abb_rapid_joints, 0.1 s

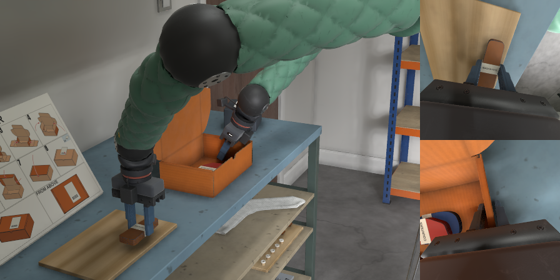R joints 78 16 -116 94 41 -60 86, 777 91 23, 49 6 -87, 25 -97 7, 23. L joints 85 77 -120 105 78 -56 -46, 600 585 42, 0 0 -100, -98 -22 0, 36. Torso joints 860. Base. Camera -385 1430 724, 63 -69 -35, -75 -67 -2
T_ROB_R: MoveAbsJ [78.3,15.9,-115.6,93.8,40.9,-60.1,85.7], vmax, fine, tool0;
T_ROB_R: g_MoveTo 22.5;
T_ROB_L: MoveAbsJ [84.6,77.4,-119.6,104.8,78.0,-56.4,-46.1], vmax, fine, tool0;
T_ROB_L: g_MoveTo 35.8;
Set_torso [860.4];
Set_base [0.0,0.0,0.0];

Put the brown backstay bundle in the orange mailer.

T_ROB_R: MoveAbsJ [78.1,16.0,-115.7,93.7,39.9,-59.8,86.1], vmax, fine, tool0;
T_ROB_L: MoveAbsJ [89.1,76.5,-121.1,107.8,78.5,-59.5,-43.0], vmax, fine, tool0;
T_ROB_L: g_MoveTo 0.0;
Set_torso [859.0];
